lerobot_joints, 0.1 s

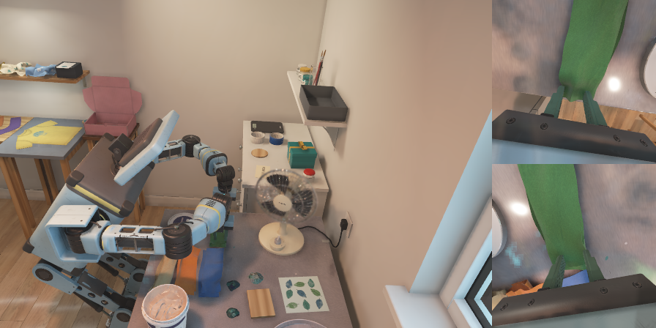R joints 130 8 -100 81 -82 78 -19, 542 25 31, 0 8 -100, 100 0 0, 35. L joints 122 46 -89 101 -90 86 -36, 541 220 27, 0 -8 -100, -100 1 0, 36. Torso joints 270. Base. Camera 631 -1145 1129, 0 86 -52, 100 3 6
{"right_j1.pos": 130.2, "right_j2.pos": 8.4, "right_j3.pos": -99.8, "right_j4.pos": 81.0, "right_j5.pos": -82.3, "right_j6.pos": 77.7, "right_j7.pos": -18.6, "right_grip.pos": 32, "left_j1.pos": 121.7, "left_j2.pos": 45.9, "left_j3.pos": -88.5, "left_j4.pos": 100.7, "left_j5.pos": -90.1, "left_j6.pos": 85.8, "left_j7.pos": -35.8, "left_grip.pos": 33, "t1.pos": 270.4, "forward.pos": 0.0, "left.pos": 0.0, "turn_left.pos": 0.0}

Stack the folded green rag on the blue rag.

{"right_j1.pos": 129.1, "right_j2.pos": 8.0, "right_j3.pos": -100.4, "right_j4.pos": 80.6, "right_j5.pos": -83.3, "right_j6.pos": 76.6, "right_j7.pos": -18.5, "right_grip.pos": 32, "left_j1.pos": 120.5, "left_j2.pos": 45.8, "left_j3.pos": -88.9, "left_j4.pos": 100.5, "left_j5.pos": -91.1, "left_j6.pos": 84.7, "left_j7.pos": -36.0, "left_grip.pos": 33, "t1.pos": 270.4, "forward.pos": -0.1, "left.pos": 0.0, "turn_left.pos": 0.0}
